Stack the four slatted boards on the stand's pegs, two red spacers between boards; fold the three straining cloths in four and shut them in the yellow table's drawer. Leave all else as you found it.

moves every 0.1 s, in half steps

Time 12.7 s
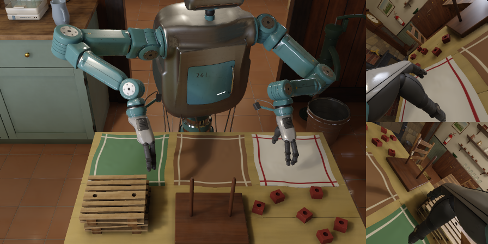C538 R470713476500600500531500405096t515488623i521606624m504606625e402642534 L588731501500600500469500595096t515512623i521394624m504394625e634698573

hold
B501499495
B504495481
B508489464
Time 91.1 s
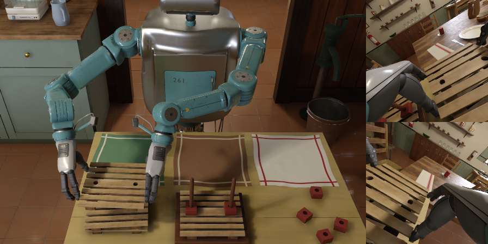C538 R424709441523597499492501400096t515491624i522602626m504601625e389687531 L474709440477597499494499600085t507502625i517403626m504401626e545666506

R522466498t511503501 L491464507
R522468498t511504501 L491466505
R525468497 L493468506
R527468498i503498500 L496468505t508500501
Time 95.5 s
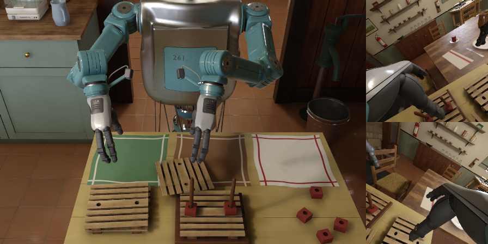C538 R455668438524597500496501400094t515492624i522601626m504601625e418662516 L507667438476597499493500600094t515508624i521399625m504399625e563653511

hold
R500496500500500500500 L500496500500500500500
hold
R500500504 L502500505
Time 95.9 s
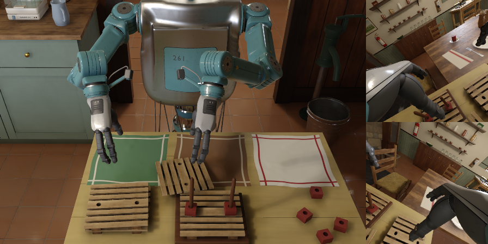C538 R455668438524597500496501400094t515492624i522601626m504601625e418663516 L507667438476597499493500600094t515508624i521399625m504399625e563654511

R508508518500498500500 L509508521500498500500
R514516538498496499500 L516516545498496499500
R521526559496494498500 L525526571496494500500e562548513
R527536570496492498500 L529538588496492500500e574550520
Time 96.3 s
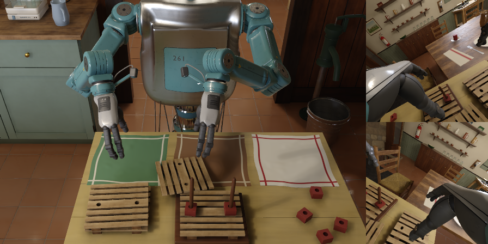C538 R458672447525597498499498400094t515492624i522601626m504602625e415669519 L512672449476597495490503599094t515508624i521399625m504399625e571661512

R527546570496492500500 L531550588498492499500e565554527
R526550567496492500500 L527554582498492499500e552556530
R525556560496492498500 L525558575498492499500e545554534
R524558551496492498500 L525562566496492498500e541552536
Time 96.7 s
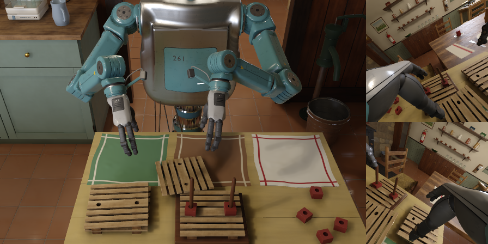C538 R464684461525597496505494400094t515492624i522601626m504602625e410681528 L517683466477597490483506598094t515508624i521399625m504399625e583673519

R524562542496492498500 L522564557496494500500e539548538
R524566536494494498500 L521568550496494500500
R523572529494494500500 L519572543494494498500
R520578525494494500500 L516578539494494498500
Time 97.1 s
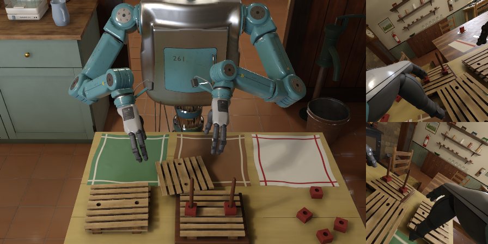C538 R469699468526596492510490401094t515492624i522601626m504602625e408691538 L522699477478596484479511597094t515508624i521399625m504399625e591683528

R519584523494494500500 L514586534494494498500
R519590521492494499500 L513590531494494500500
R517594516493494497500 L512594524494496500500
R514592512494494498500 L509590519493496497500
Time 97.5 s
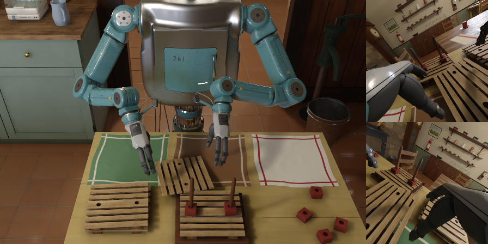C538 R473718472528595489514484402094t515492624i522601626m504602625e407699550 L525719482480596479475516596094t515508624i521399625m504399625e596693539

R510572506494496500500 L508572512494496498500
R507546503 L504548506496498500500
R504522502498500499500 L503524503
hold
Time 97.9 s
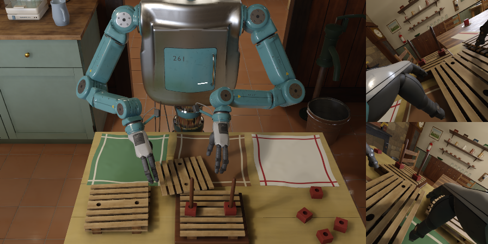C538 R474727473528595487515482403094t515492624i522601626m504602625e408703555 L526727484480595476474519595094t515508624i521399625m504399625e597697545

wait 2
R500500500
hold
R500504500 L499502497
R501508498 L497506497501500498500
R500514496 L495512496
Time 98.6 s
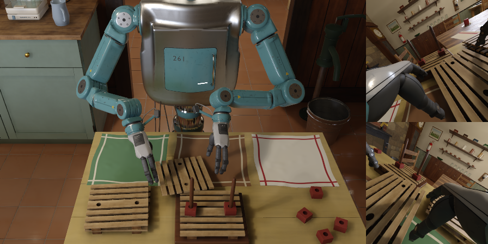C538 R474728472528595486515482403094t515492624i522601626m504602625e409703555 L525728483481595476474519595094t515508624i521399625m504399625e597697545

R500518494 L493518495
R500522494 L493520495500498500500
R502522496 L493520495
R503522497500498500500 L492520494
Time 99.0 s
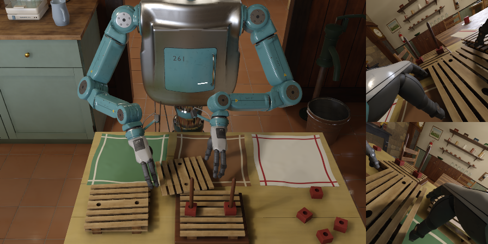C538 R474732471528595486515482403094t515492624i522601626m504602625e410704556 L524732482481595476473519595094t515508624i521399625m504399625e594699545

R503520497 L492520492
R505516498 L493516495
R506510500 L494512498
R504506502 L496506498t500499500
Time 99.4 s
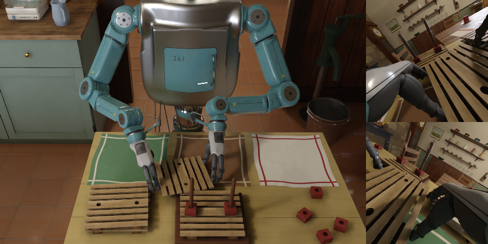C538 R476736471528595487516482403094t515492624i522601626m504602625e411704556 L523735481481595476473519595095t515508624i521399625m504399625e593700545

R500504500 L498502499
hold
hold
Lt501500501i501500500
R503498499 L498502499
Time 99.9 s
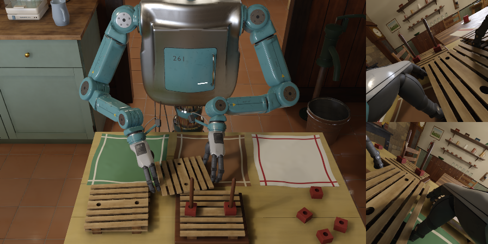C538 R476736471528595487516482403094t515492624i521601626m504602625e411705556 L522736481481595476473519595094t514508624i521399625m504399625e592700545

R506500500 L494502498
R508500501 L492500499
R507500503t501501500 L492500499t502499500
R508500501t502501500 L492500499t503499500
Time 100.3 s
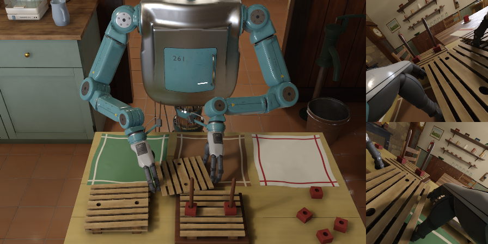C538 R476736471528595487516482403094t513492624i520601626m504602625e412705556 L522736481482595476473519594094t513508624i520398625m504399625e592700545

R508500501t503501500i501500499 L492500499t504499500
R510500502t504500500 L492500499t505500501i502501501
L492500499
Rt506501501i503501500 Lt506499501i503501501
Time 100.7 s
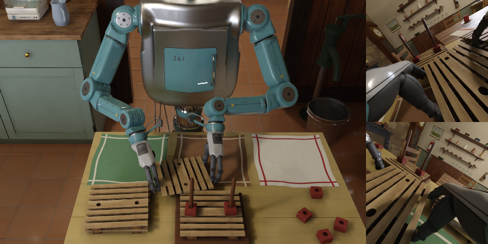C538 R477736471527595487516482403094t512492624i519601625m504602625e412705556 L522736481482595476473519594094t512508624i520398625m504399625e591700545

R510500502 L489500500t507499500
Rt507501501 Lt507499500
Ri504500501 Lt507500500i504502500
Rt508501501i504499501
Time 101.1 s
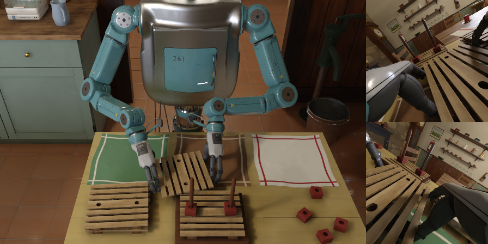C538 R477736471527595486516482403094t512492624i519602625m504602625e412705556 L521736480482595476473519594093t514507624i520398625m504399625e591700545

Lt507501500
Rt509500500i504499500 Lt507500500i505499499
R511498505i505499500 Lt508500500
Rt510501500 L490498502i505498498
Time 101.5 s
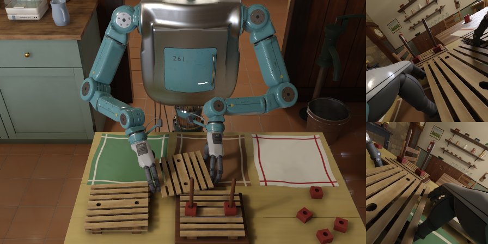C538 R476736471527595486516482403094t513492624i520602625m504602625e412705556 L522736480482595475472519594093t514508624i520400626m504399625e591700545

R512496507503500499500t510501501 L490494502504502502500t508499500i505498498
R512494507i504499501 L488492504506502502500t508498501i505499498
R513492505505498498500 L488492504505502504500t508497501
R512492507507498499500 L490490504505502504500i505501500
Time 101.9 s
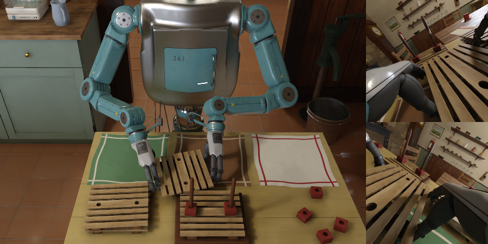C538 R476735471527596488515484403094t514493624i521602625m504602625e412705555 L522735481482596478472516595093t515506624i521397624m504399625e591700545

R511492509506498500500 L489492506505502504500i504503501
R512494514504500500500t510500500 L490494509505502504500i504504502
R514496514504498500500t503503501i501499500m500499500 L489496511505502504500i504504502
R514500514507498499500t501507502i500497501m500497501 L491496511506502502500
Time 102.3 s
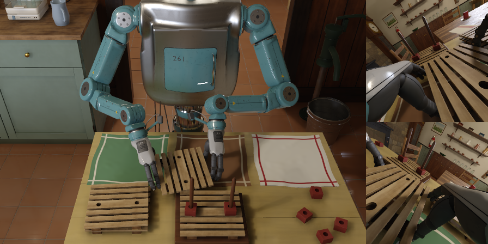C538 R476734473525596492516488402094t514493624i521602626m504601625e412704555 L522735483480596482472512595092t515505624i522398624m504399625e592700545

R514500514507498499500t501509502i500495501 L490498513506500502500i504503501
R511500515504498500500t503506501i502496501 L491500516i503503501
R513500516504496500500 L492500518506500502500i503503502
R515502517504496500500t505500500i503498501m500501499 L493500517506500502500
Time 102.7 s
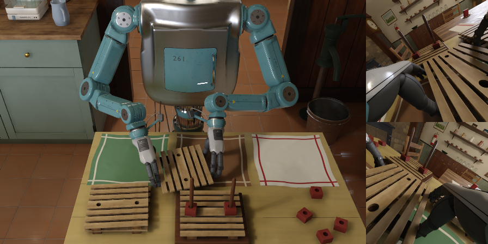C538 R477734476525597495516491402087t510498625i518601625m504599626e411704555 L522735486480597484471509595092t517505624i522397624m504399625e592700546

R515502517504496500500t505498500 L494500515506500502500i502504502
R515502517505496498500t505497500 L494500515503500503500
R515502515505494498500i503499500m500501500 L493500517503498503500i502504501
R515502515t505497500i503500500 L493498517504498502500t506498500
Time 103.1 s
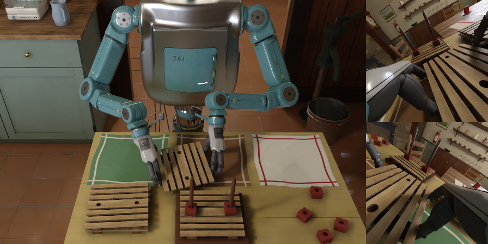C538 R478735479525597499518495402088t510497625i518600626m504600625e411704555 L522735490479597487470506595092t516506624i521399626m504399625e592701547

R514500512503494499500 L494498515503498503500
R514500512503494499500 L493500512503498503500t505498501
R515500511503494499500t505498500i503501500m500501500 L495500513503496503500
R515500511502494501500 L495498511i503502501
